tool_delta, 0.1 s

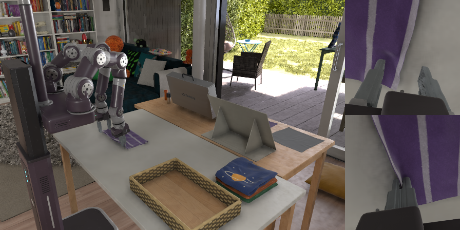R -291 783 1471, 9 99 14, 77 -16 61, 3. L -434 760 1626, 2 100 2, -78 2 -63, 52. Base. Camera 1602, 0 38 93, 100 0 0

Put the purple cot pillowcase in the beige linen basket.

R500500500500500500497 L500496501501500500500 B500500500
